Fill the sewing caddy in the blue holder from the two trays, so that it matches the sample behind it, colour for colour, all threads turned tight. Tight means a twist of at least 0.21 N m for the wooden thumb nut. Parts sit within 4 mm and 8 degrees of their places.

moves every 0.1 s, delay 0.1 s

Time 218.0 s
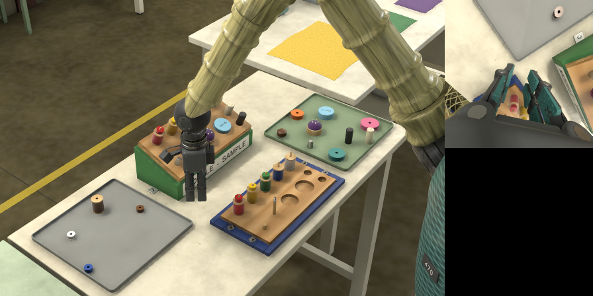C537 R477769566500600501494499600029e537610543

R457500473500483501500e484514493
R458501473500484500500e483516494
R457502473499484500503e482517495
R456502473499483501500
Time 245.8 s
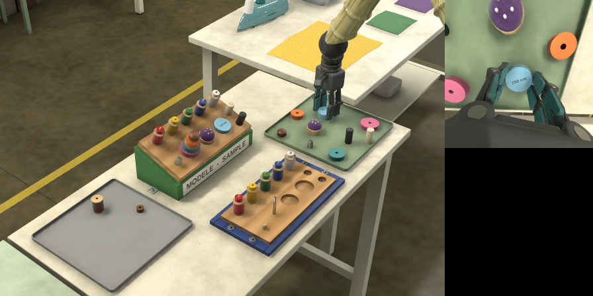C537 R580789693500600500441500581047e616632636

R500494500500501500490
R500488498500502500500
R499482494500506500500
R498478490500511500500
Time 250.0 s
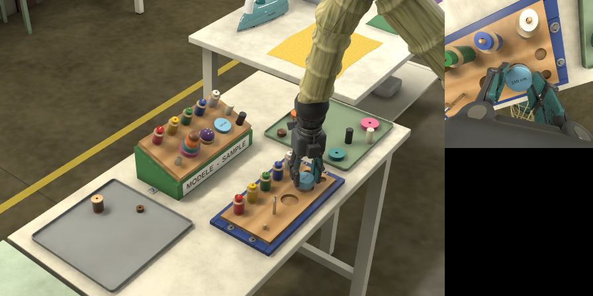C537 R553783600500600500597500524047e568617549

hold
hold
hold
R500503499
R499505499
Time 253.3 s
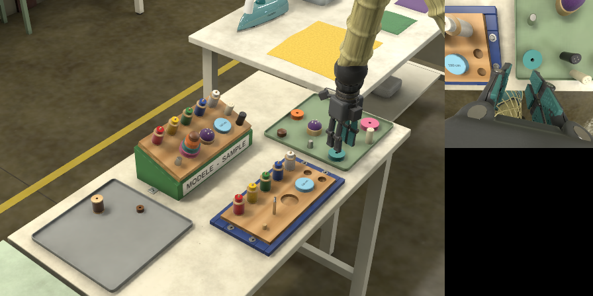C537 R583774630499600500581501559039e593606584

R533501535501488499500e520503530
R532501535500489499500e523503530
R530502531500490499500e522503527
R525502526501491500500e518504522
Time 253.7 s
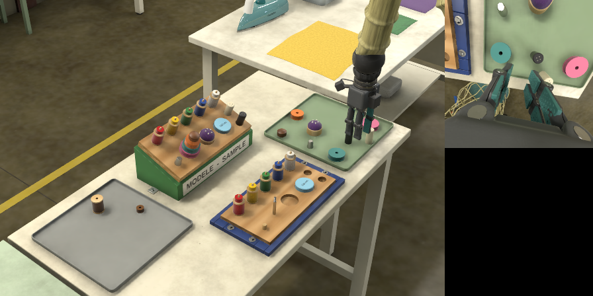C537 R598775646500600499569501572034e605607599

R519503520501493500500e513504517
R514503514501495499500e508504513
R509503510501497499500e505503509
R504503505e502503506
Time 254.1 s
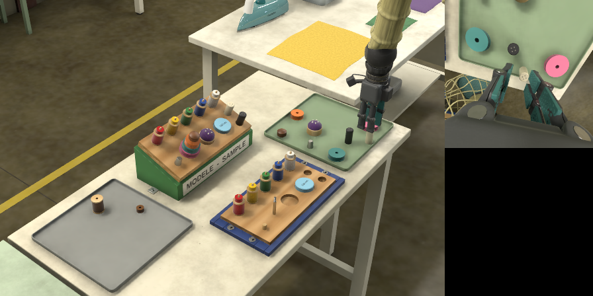C537 R607776655500600500560500580034e612609608

R502502501500499500500e500502502
Re499500500
hold
hold
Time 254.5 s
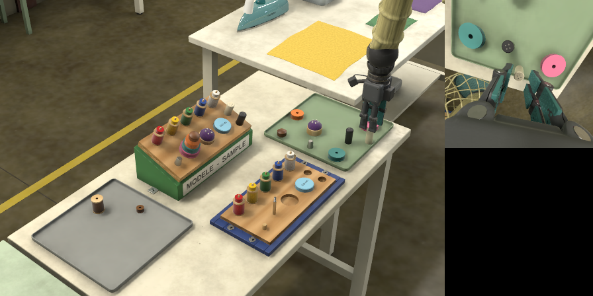C537 R609777657500600500559500581034e613609609

hold
R500506500
R501513500
R501517500
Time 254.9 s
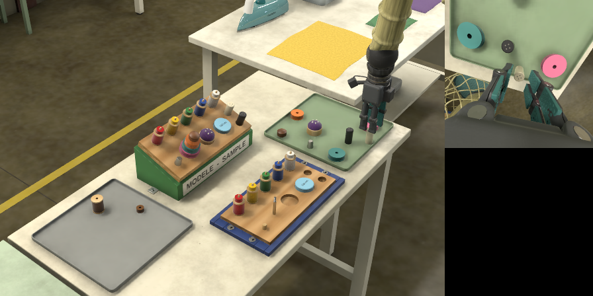C537 R609779657500600500559500581034e613610610

R500516500
R500511500
R501505499
R500501499
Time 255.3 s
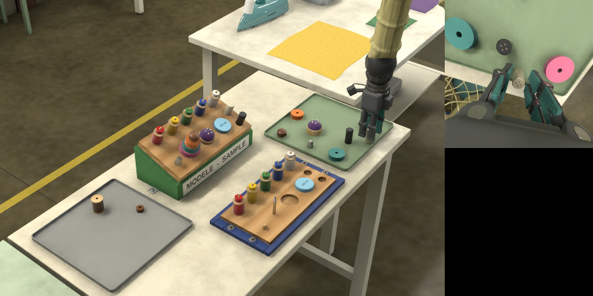C537 R609786657500600500559500581034e613615616

hold
R500500500500500500466
hold
hold
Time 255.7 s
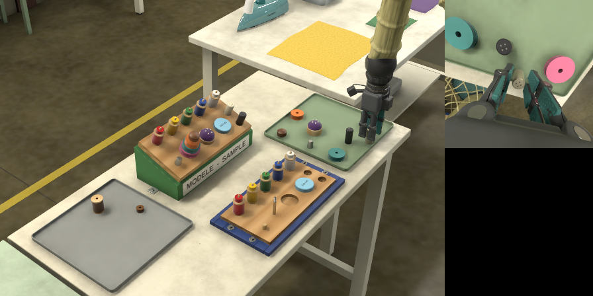C537 R609786657500600500559500581022e613615617

hold
R500498499
R500493499
R499487498
R494481494
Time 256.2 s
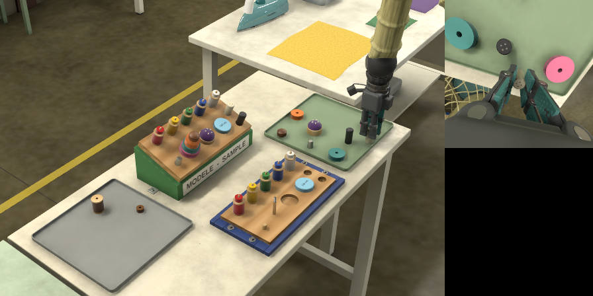C537 R609785657500600500559500581018e613614616

R487479488
R476482479
R467487472
R462492469
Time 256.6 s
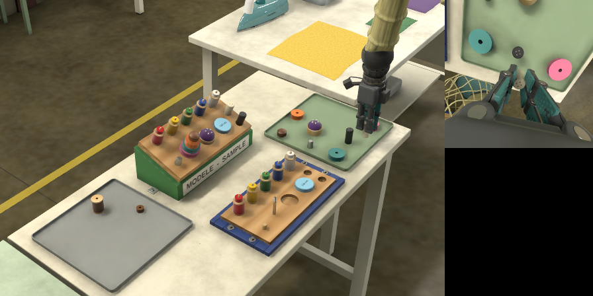C537 R603777652500600500559500581018e609608605

R462496468
R463498468
R462499468
R462500469e476502469
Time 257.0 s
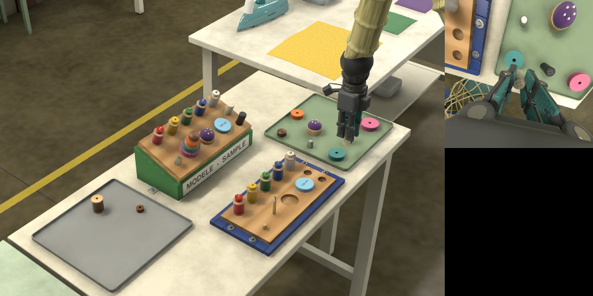C537 R586774638501600500559499581018e598607591

R462501469e476503469
R462501469e480503471
R465502470e481504473
R470503474e484505478
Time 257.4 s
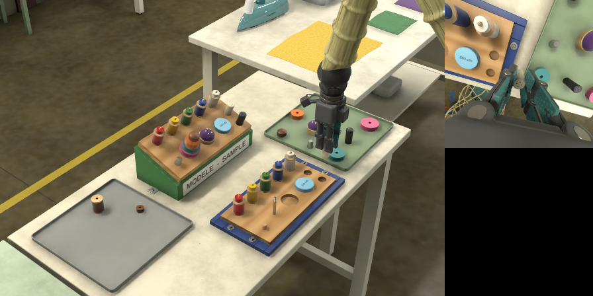C537 R569775624501600500559499581018e586608576

R475505480e488505486
R484508488e491506496
R493511494e494506505
R498509498e497504508
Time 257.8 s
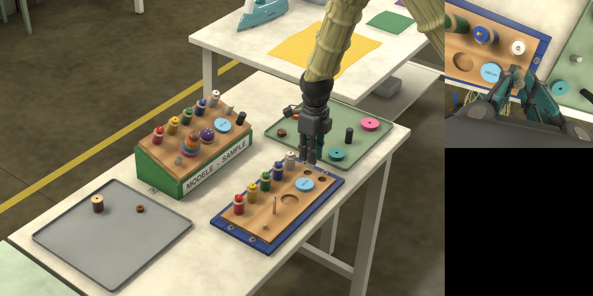C537 R558777615501600500559500581018e579611568

R500505500e499502506
Re500501503
R500500499
hold
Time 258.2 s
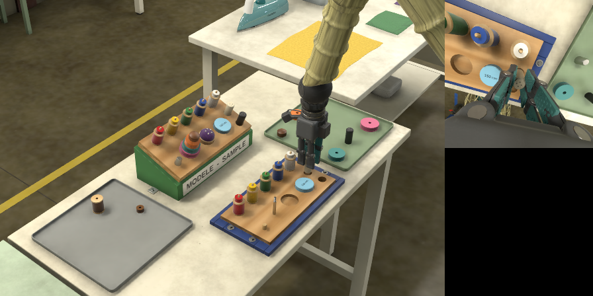C537 R557780615500600500559500581018e578613571

hold
R501501500501500500500
R501503500502500500500
R500504500
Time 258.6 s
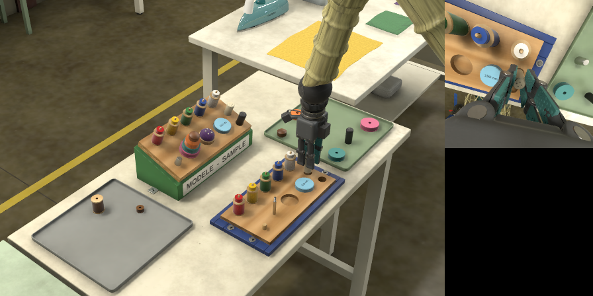C537 R557780615500600500559500581018e578613570

R500505500
R500506500
R500506500
R500504500
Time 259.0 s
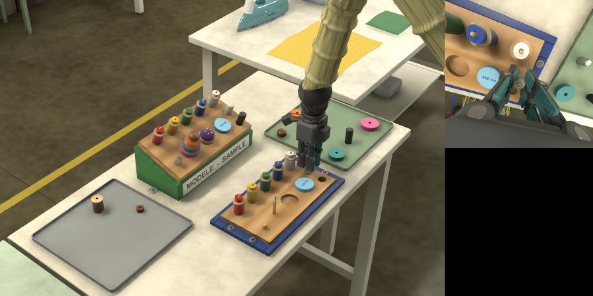C537 R557783615500600501559499581018e577614572

R500502499
R500501499
hold
hold
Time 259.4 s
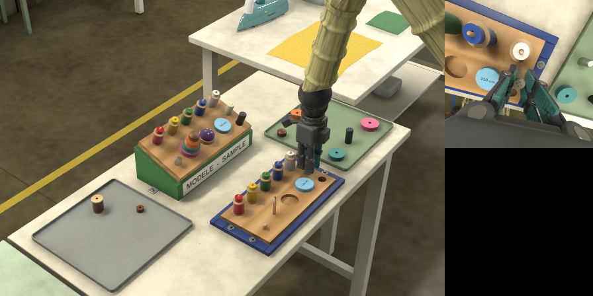C537 R557784615500600502559499581018e576615573

R500501500500500500510
hold
hold
hold
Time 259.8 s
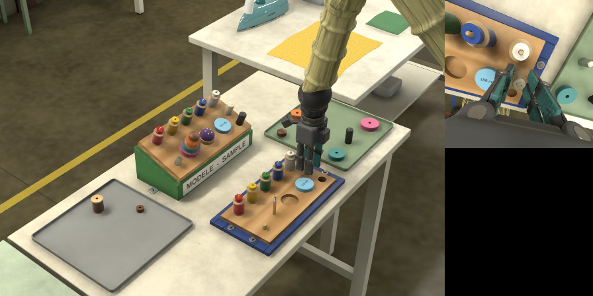C537 R557784615500600502559499581028e576615573

R501496499
R500490499
R500481500
R501472500
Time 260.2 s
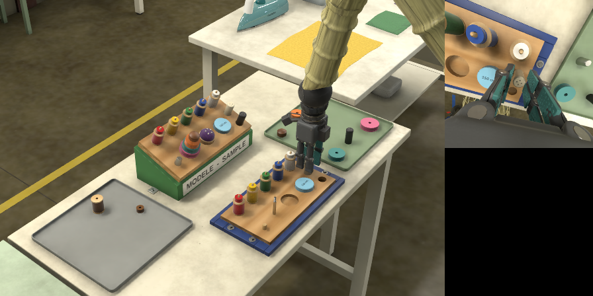C537 R557781615500600501559499581028e577614572

R508473508
R521481524
R530491537
R533497541
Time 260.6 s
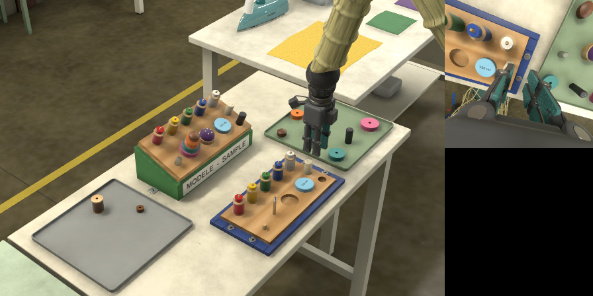C537 R563771622500600502559499581028e584608568

R533499540499500499503
R533499539
R533500539501500500504e516502532
R533503539501500500500e516504531
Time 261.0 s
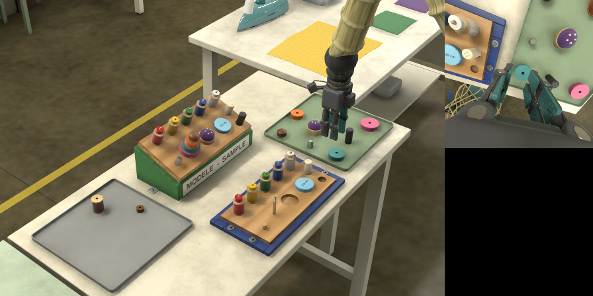C537 R578771640500600500559500581032e593607585

R530505535e514506530
R524507529e511508527
R518509521e507508522
R512510513
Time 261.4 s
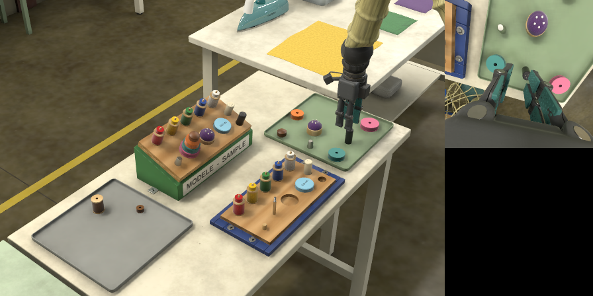C537 R591774654500600500559500581033e601609598

R506509507500500500500
R503506503
R501503500
R500501499
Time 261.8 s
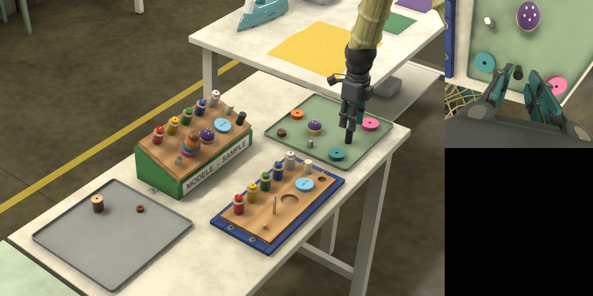C537 R593777657500600500559500581033e603612605

hold
hold
R500507499
R500514499
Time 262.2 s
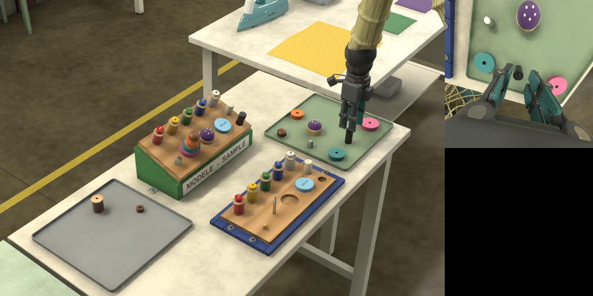C537 R593778657500600500559500581033e602612605

R500516500
R500515500
R500511499
R500506499
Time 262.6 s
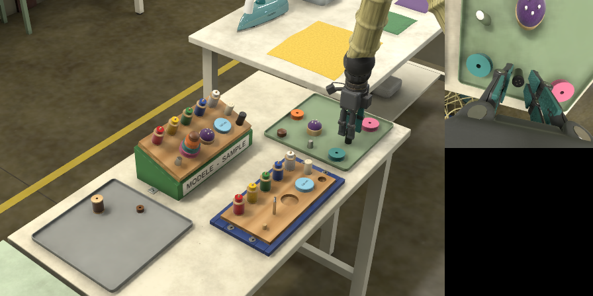C537 R593785657500600500559500581033e602616610

hold
hold
R500500499500500500467
hold
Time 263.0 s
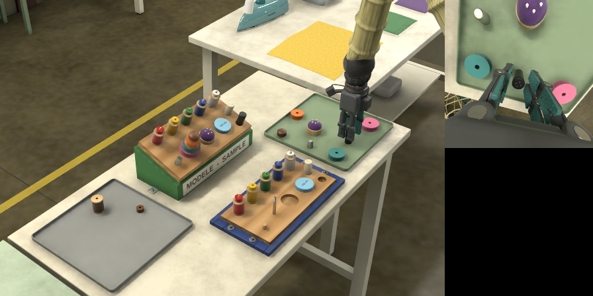C537 R593786657500600500559500581033e602617612

hold
R500499500
R500498500
R500493499
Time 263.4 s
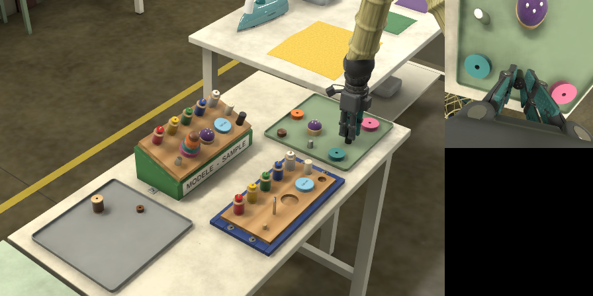C537 R593786657500600500559500581018e601617612

R499487497
R495482490
R491479482
R485482470
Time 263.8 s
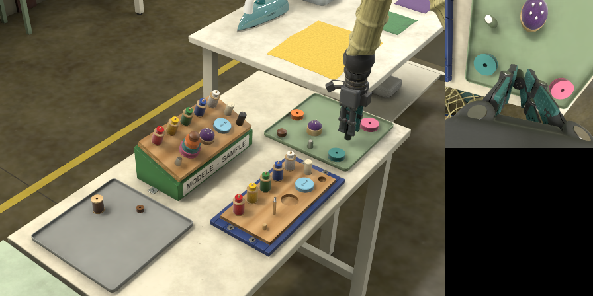C537 R592780654500600500559500581018e602614607

R480487461
R478493457e483491464
R478496457e484494466
R477498457e486495469
